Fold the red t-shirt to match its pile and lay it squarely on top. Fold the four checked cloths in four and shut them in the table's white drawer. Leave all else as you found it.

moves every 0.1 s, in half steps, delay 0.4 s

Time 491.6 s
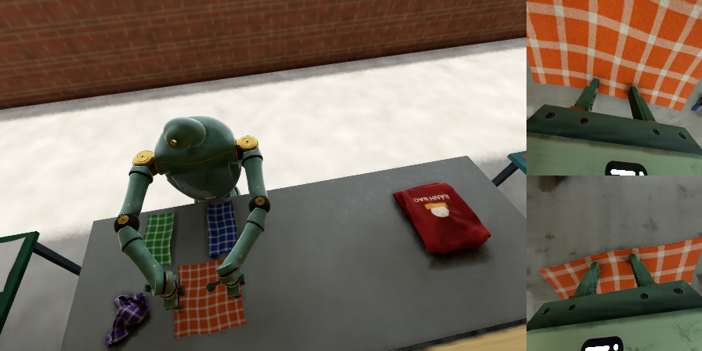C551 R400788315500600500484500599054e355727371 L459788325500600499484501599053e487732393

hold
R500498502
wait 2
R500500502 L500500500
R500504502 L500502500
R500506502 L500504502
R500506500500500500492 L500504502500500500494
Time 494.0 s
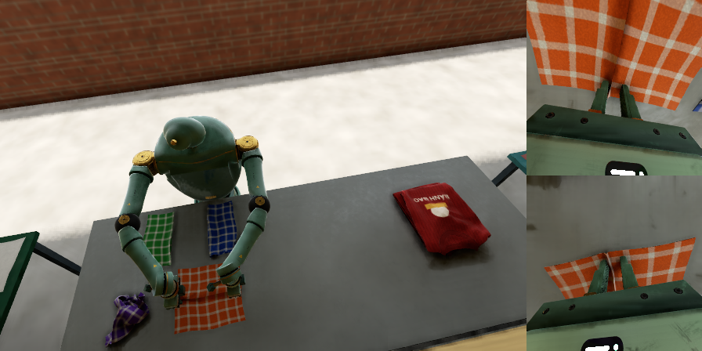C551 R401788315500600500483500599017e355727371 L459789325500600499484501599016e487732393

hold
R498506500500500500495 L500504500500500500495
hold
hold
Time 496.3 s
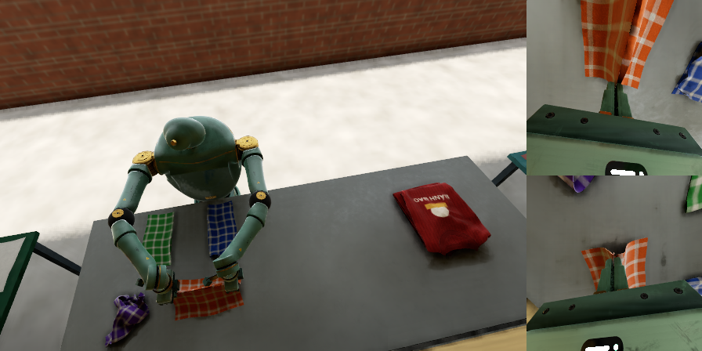C551 R400768317500600500484500599003e353714372 L459768326499600500484500599003e488721393

R501462522500476500500 L492462555502474500500
R504468521500478500500 L491468561502478500500
R504474521502480500500 L490476565502480500500
R503478523502482500500 L488480567502482502500
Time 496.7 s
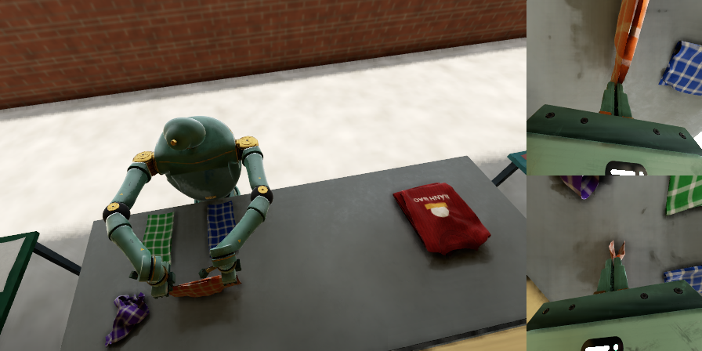C551 R400754320499600500476500597003e352707373 L458754332500600499476501597003e493714395

R505484523500482500500 L488484569502482502500
R505486523500482500500 L488488569502482500500
R507490525500480500500 L488492571504478500500
R507494525500476500500 L486494569504476500500
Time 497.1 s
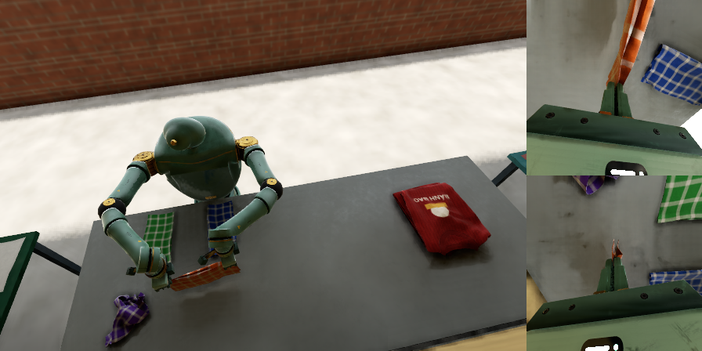C551 R401749324500600500464500593003e350703374 L456749343500600499463501593003e503708399

R509498525500472500500 L484498569502472500500
R511498525502468500500 L482500568502468500500
R513498528502468500500 L478500568502468502500
R515498528500470500500 L476500566502468502500
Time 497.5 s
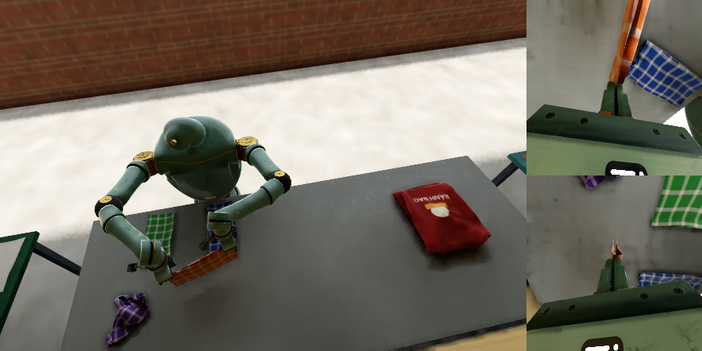C551 R402747329499600499451500587003e347701375 L454747357500600499450501587003e510703404

R517500528500470500500 L474500565500470500500
R519500528500472500500 L472498565500472500500
R519500528502472498500 L470498565502472500500
R519498528502474498500 L470498565502474502500
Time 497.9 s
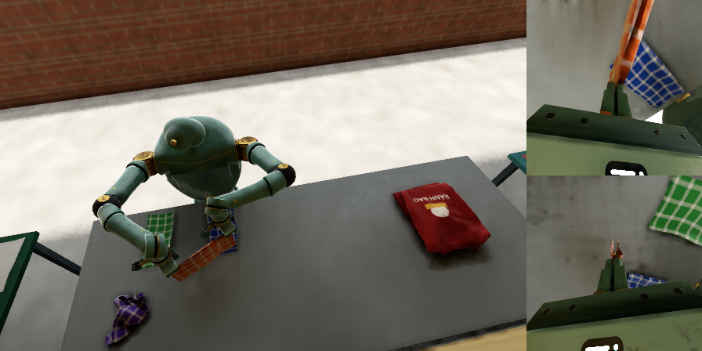C551 R405747334499600499431500572003e346700375 L450747372500600499431500572003e513698408

R519500528500474500500 L471500563502474500500
R521498529500474500500 L471500563500474500500
R521498531500476500500 L469498563500476500500
R519498528500476500500 L471498561500478502500
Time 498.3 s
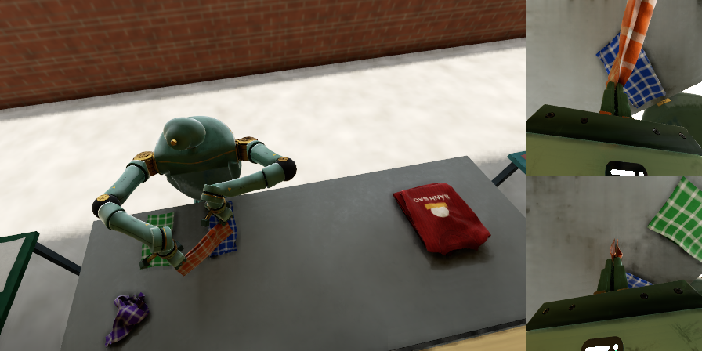C551 R409747340500600500418500557003e347700375 L444747386500600499418500557003e513691411

R515500524500480500500 L476498552502480502500
R512500517500486500500 L482498538502486502500
L490498521502492500500
R502498504
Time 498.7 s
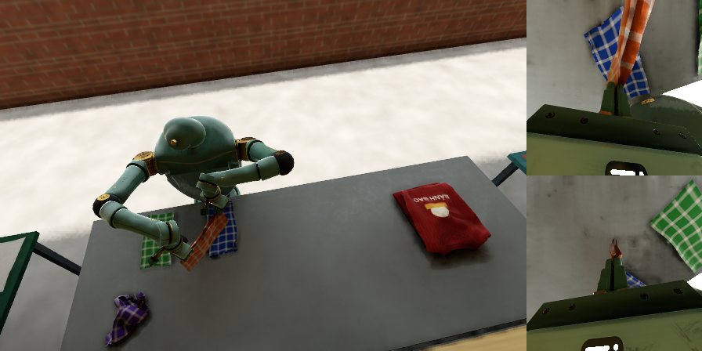C551 R413747346500600499409500542003e348699375 L438747399500600499409501541003e509684413

hold
L500500500
hold
hold
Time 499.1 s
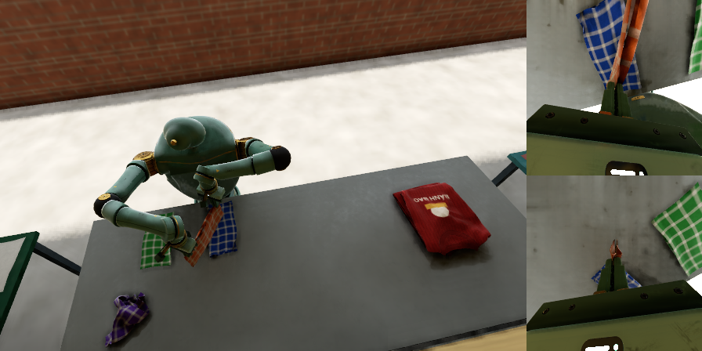C551 R414747348500600499407500536003e348699375 L436747404500600500406500535003e507681414

hold
R500500500500498500500
hold
hold
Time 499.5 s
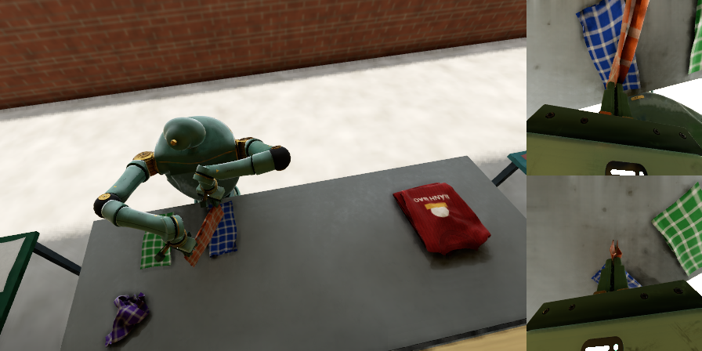C551 R414747348500600499407500536003e348699375 L436747404500600500406500535003e507682414

hold
R500498502
hold
hold
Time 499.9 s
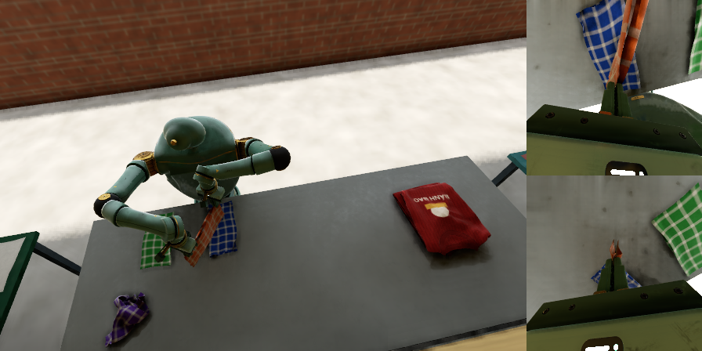C551 R414747348500600499407500535003e348699375 L436747404500600500406500535003e507682414

hold
hold
hold
hold
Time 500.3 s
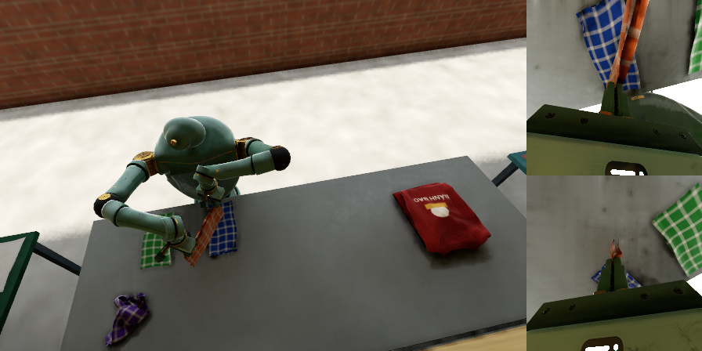C551 R415747348500600499406500535003e348699375 L436747404500600500406500535003e507682414

hold
B500501502
B498506511
B496513526
B494521541
B492527554
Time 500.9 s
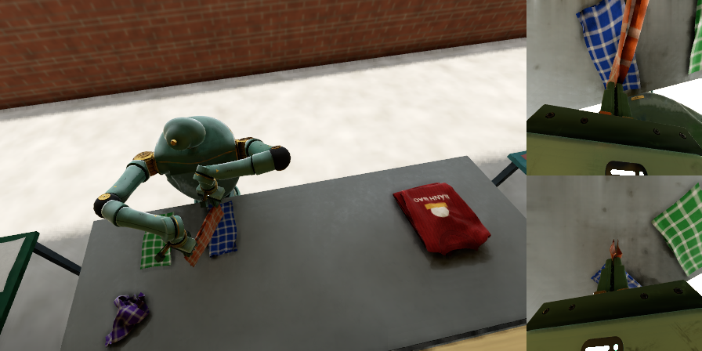C551 R415747348500600499406500535003e349699375 L436747404500600500406500535003e508682414

B489532564
B488535571
B487537574
B487537574
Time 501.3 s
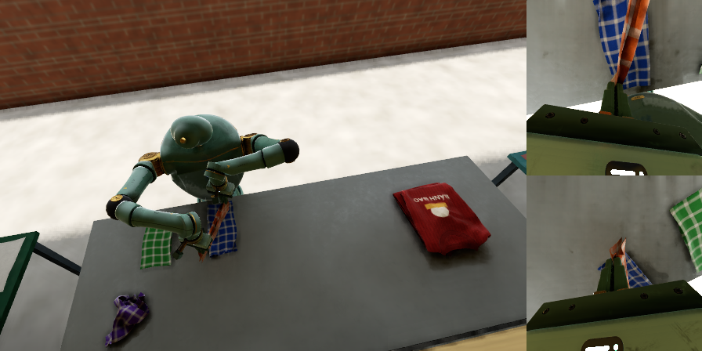C551 R437747353500600500403500525003e369699373 L452747411500600500403500524003e522682429

B488535570
B490531562
B492526551
B494519537
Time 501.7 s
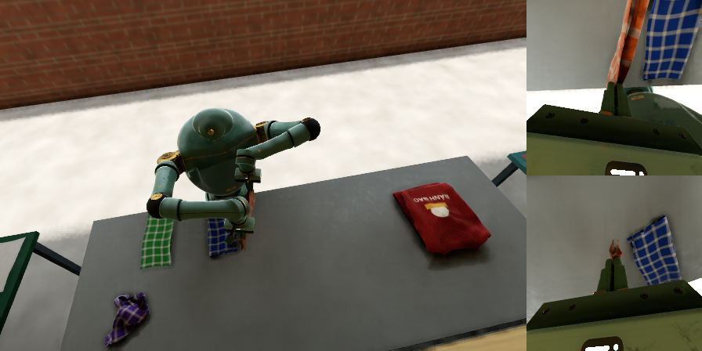C551 R478747370500600499400500504003e407699376 L481747430500600500400500504003e546682462

B497511522
hold
hold
hold
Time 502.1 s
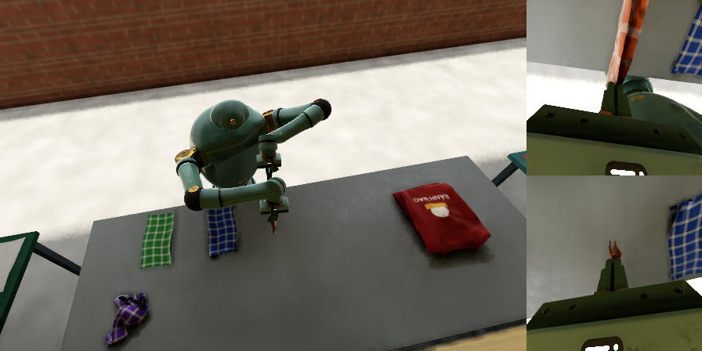C551 R506747388500600499401500489003e434699383 L500747448500600499401500489003e558682489

hold
hold
hold
hold
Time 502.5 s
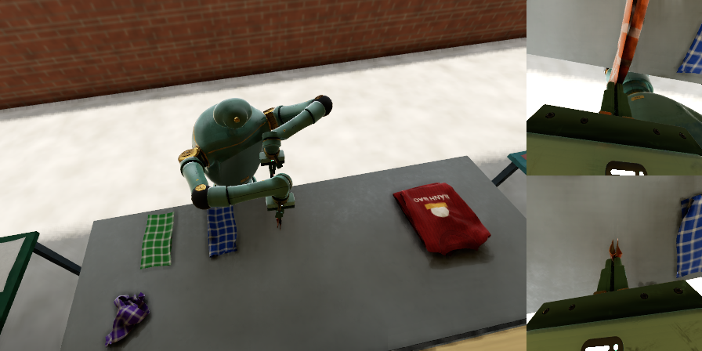C551 R508747390500600500401500488003e437699383 L501747449500600500401500487003e559682492

R488498497 L487498494
R475498489 L473498489
R458498479 L456500481
R447500474 L447500474
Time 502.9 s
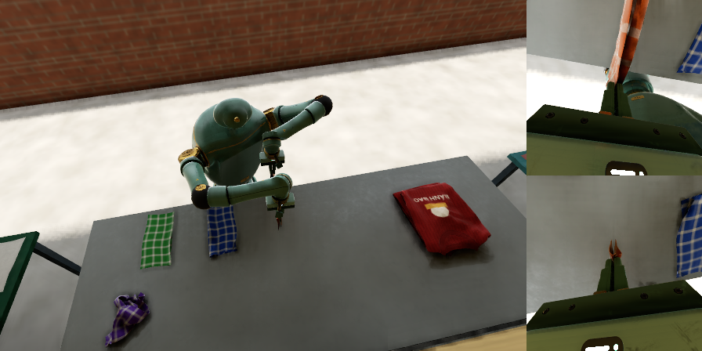C551 R508747390500600499401500488003e436699383 L501747449500600500401500487003e559682492

R443500473 L443500471
R443500471502498500500 L441500471
R445500473 L441500473
R443500473 L441502473500498500500
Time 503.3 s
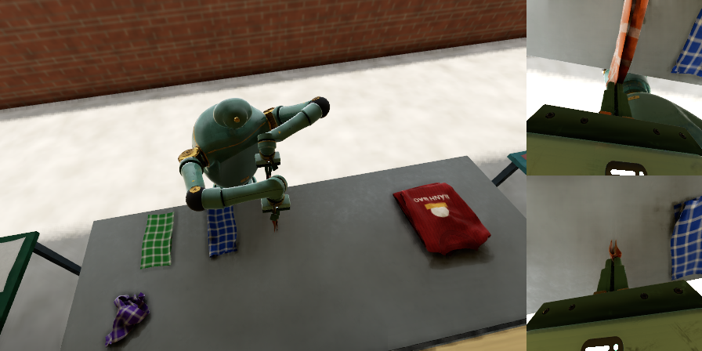C551 R500747386501600499401500488003e429699380 L493747445500600500401500487003e553680485

R443500473500498502500 L441502473
R443502473 L439502473
R442504477 L438504475498498502500
R440506481 L440506479
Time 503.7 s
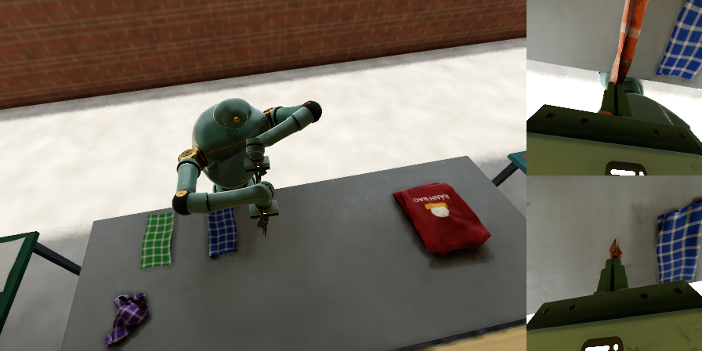C551 R489747380501600500401501487003e417700377 L481747439501600501401501487003e542678475

R439514485500498504500 L441516485498500504500
R443526489499498506500 L443526491497500506500
R450538494499500508500 L450538494499500508500
R462546498499500508500 L462546496499500508500
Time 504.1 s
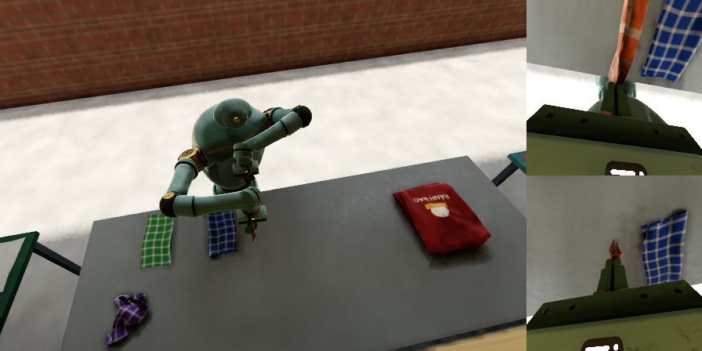C551 R475749375500600500401500486003e405701376 L466749433500600500401500486003e530678468

R494546501498500514500 L494546501496500514500
R526540505498498518500 L525540507496500520500
R549532510495498522500 L549534510497500522500
R553528508496500520500 L553530510498500520500
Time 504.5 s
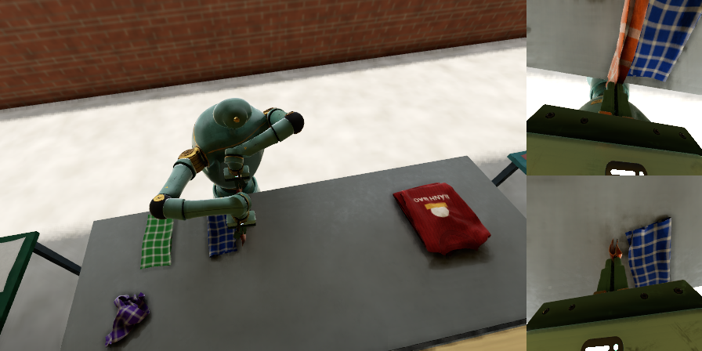C551 R466757373495600499401495486003e397704376 L457757432495600500401495486003e524683462

R551528508496500520500 L551528510498498520500
R549528508496500520500 L551528510497498522500
R549530510495500522500 L551530510497500522500
R549532510495500522500 L549534512497500522500
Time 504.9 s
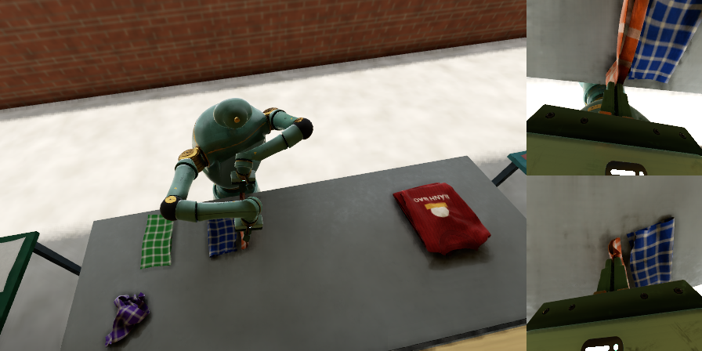C551 R475764375480598498403480486003e412704375 L467764433481598497403480486003e539691464

R547532507495498522500 L547536509497500522500
R545534507495500522500 L545536509495500522500
R543536507495500522500 L543536509495500522500
R543538507494500521500 L541538509497500522500
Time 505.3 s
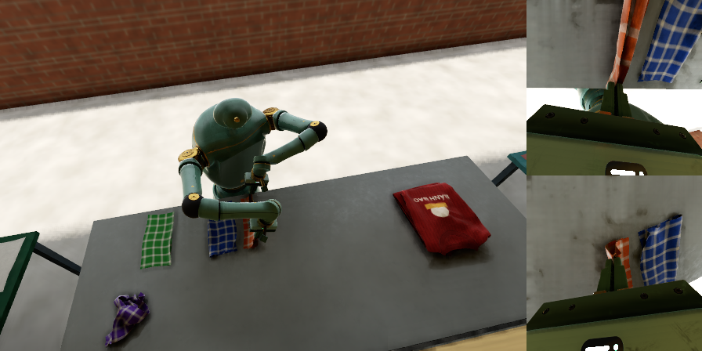C551 R486771376465593496407465487003e432706379 L477771435465594495407465486003e556703472

R541540507493498523500 L539542509497500524500
R538540506495498522500 L537542508497500524500
R530532505496500518500 L529534507496500520500
R520522502496500514500 L520524504496500514500
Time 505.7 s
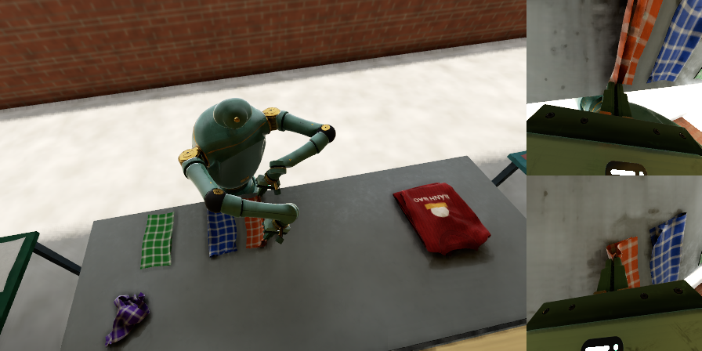C551 R494778377452587494413451488003e451711388 L485778436452588493413452487003e569718484

R510512501497498508500 L510514501499500508500
hold
hold
R498498500
